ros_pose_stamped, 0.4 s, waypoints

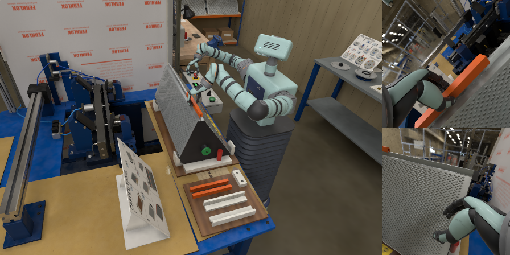R 319 -422 1155, 0 57 -82, 100 0 0, 40, tips 12 13 104, 17 65 105, 4 66 105. L 497 84 1258, 1 1 -100, -100 1 -1, 11, tips 13 -28 104, 18 -52 104, 4 -52 105. Base. Camera 903 1128 1984, -28 -73 -62, -95 32 5
right_pose: {position: {x: 0.3192, y: -0.4220, z: 1.1551}, orientation: {x: -0.676, y: -0.673, z: -0.213, w: 0.212}}
right_gripper: {position: 0.0396}
right_thumb: {thumb_x: 0.0125, thumb_y: 0.0133, thumb_z: 0.1043}
right_index: {index_x: 0.0173, index_y: 0.0655, index_z: 0.1052}
right_middle: {middle_x: 0.0039, middle_y: 0.0656, middle_z: 0.1048}
left_pose: {position: {x: 0.4971, y: 0.0844, z: 1.2581}, orientation: {x: -0.705, y: 0.709, z: 0.001, w: 0.008}}
left_gripper: {position: 0.0114}
left_thumb: {thumb_x: 0.0130, thumb_y: -0.0279, thumb_z: 0.1036}
left_index: {index_x: 0.0178, index_y: -0.0515, index_z: 0.1045}
left_middle: {middle_x: 0.0038, middle_y: -0.0521, middle_z: 0.1051}
base: {forward: 0.0000, left: 0.0000, turn_left: 0.000}

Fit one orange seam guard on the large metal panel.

right_pose: {position: {x: 0.3184, y: -0.4215, z: 1.1548}, orientation: {x: -0.676, y: -0.673, z: -0.212, w: 0.212}}
right_gripper: {position: 0.0391}
right_thumb: {thumb_x: 0.0126, thumb_y: 0.0132, thumb_z: 0.1044}
right_index: {index_x: 0.0173, index_y: 0.0657, index_z: 0.1052}
right_middle: {middle_x: 0.0039, middle_y: 0.0649, middle_z: 0.1047}
left_pose: {position: {x: 0.4971, y: 0.0844, z: 1.2481}, orientation: {x: -0.705, y: 0.709, z: 0.002, w: 0.001}}
left_gripper: {position: 0.0000}
left_thumb: {thumb_x: 0.0137, thumb_y: -0.0400, thumb_z: 0.0993}
left_index: {index_x: 0.0172, index_y: -0.0428, index_z: 0.1015}
left_middle: {middle_x: 0.0032, middle_y: -0.0474, middle_z: 0.1027}
base: {forward: 0.0002, left: -0.0009, turn_left: 0.000}
